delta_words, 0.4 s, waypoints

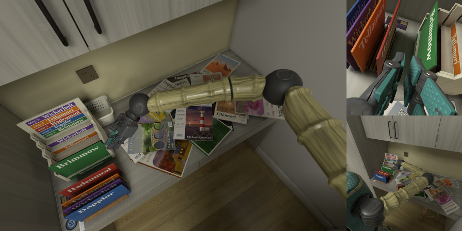R -308 703 339, -64 69 -35, -49 -1 87, 11. Base. Camera 909, -6 83 56, 100 7 0

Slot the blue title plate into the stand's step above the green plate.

R right 78 down 15 near 94 tipnear 2 tipleft 3 B500500500
